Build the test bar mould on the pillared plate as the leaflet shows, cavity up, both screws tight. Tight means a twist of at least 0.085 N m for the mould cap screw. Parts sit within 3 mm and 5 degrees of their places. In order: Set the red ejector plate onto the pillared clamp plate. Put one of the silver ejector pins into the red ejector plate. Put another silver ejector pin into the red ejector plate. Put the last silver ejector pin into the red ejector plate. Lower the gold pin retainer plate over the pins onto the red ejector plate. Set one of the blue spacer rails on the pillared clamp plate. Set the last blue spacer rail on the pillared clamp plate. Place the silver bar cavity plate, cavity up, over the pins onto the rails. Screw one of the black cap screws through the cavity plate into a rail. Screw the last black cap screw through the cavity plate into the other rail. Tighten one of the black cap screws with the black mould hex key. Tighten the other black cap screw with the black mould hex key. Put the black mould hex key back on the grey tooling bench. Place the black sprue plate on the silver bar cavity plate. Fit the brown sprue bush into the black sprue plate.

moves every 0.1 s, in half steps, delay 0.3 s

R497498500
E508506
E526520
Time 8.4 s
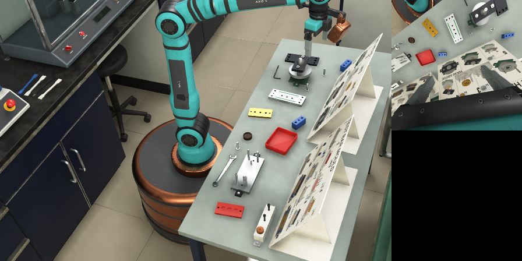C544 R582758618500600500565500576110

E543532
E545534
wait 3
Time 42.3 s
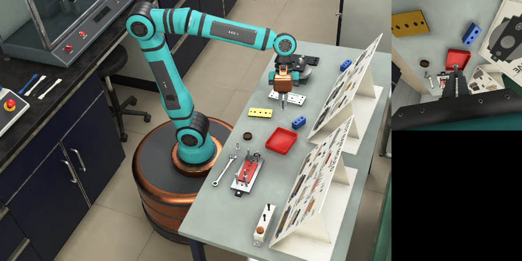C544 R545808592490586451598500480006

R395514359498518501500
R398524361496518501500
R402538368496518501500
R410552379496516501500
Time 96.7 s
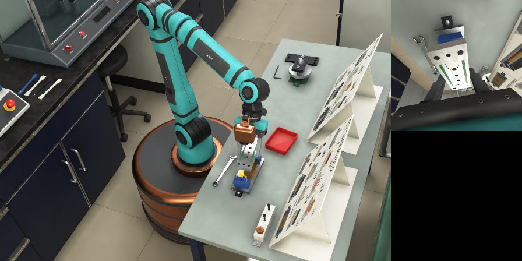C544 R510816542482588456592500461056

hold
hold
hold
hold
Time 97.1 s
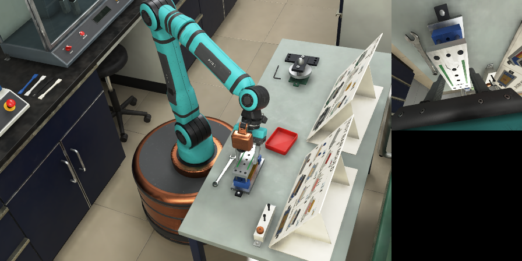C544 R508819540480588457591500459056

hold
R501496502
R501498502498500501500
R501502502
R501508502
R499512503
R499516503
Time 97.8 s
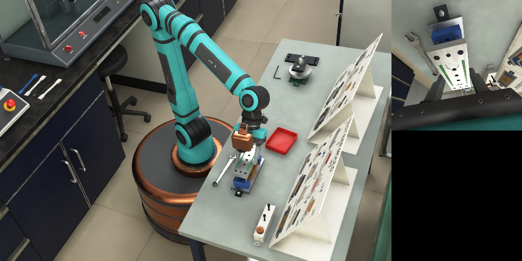C544 R509819540480588456591500458056

R498524501
R498530501
R498526501
R499518503
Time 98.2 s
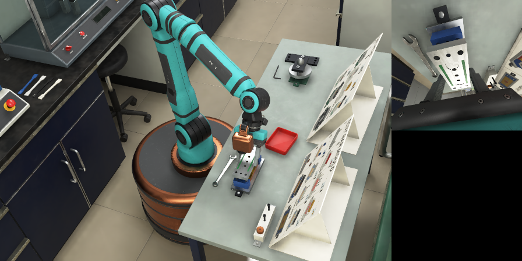C544 R509822540480588456591500459056

hold
hold
hold
R498498501500500500510
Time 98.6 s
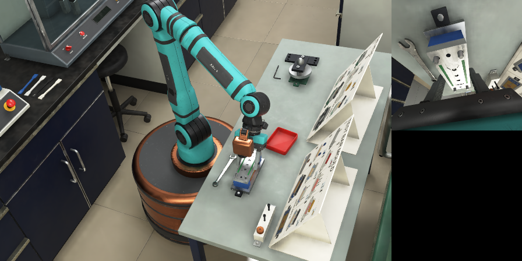C544 R509826540480588456591500459056

R498498501500500500509
hold
hold
hold
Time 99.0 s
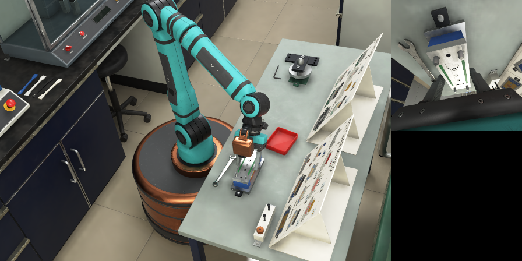C544 R509826540480588456591500458065

hold
R500486500
R501474497500498500500
R504462485504488498500
R508456470507476497460
R513456446513460494500
R518458426517446495500
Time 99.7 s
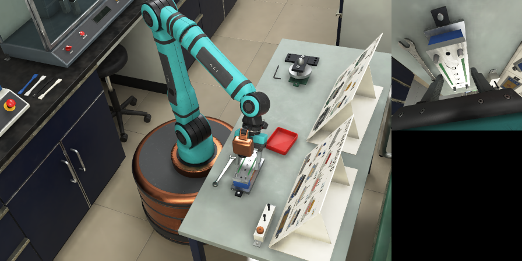C544 R509824540480588456591500459065

R519464412522436497500
R522468406524430498500
R522474404524428499500
R522476405524428501500
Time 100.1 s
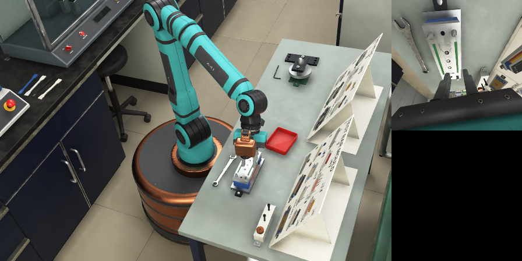C544 R511817531492591460598500481025

R518480405524426503500
R518484404523426508500
R515490405522426510500
R516492405521428512500
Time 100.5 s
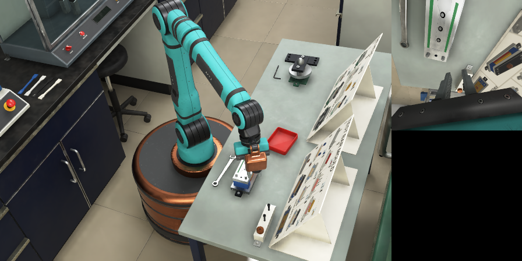C544 R515813515505596474598500521025

R514498408519430515500
R511502414517434514500
R509510425514444514500
R508514441511454511500
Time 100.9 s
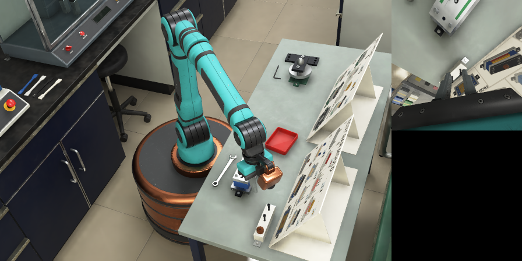C544 R518812499507599489581500559025

R506518461505468509500
R503518478504480505500
hold
hold
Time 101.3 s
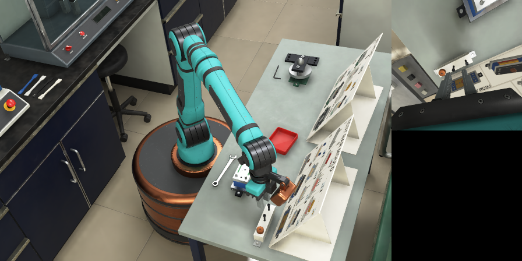C544 R519814486502600499558500581025

hold
R499498503
hold
hold
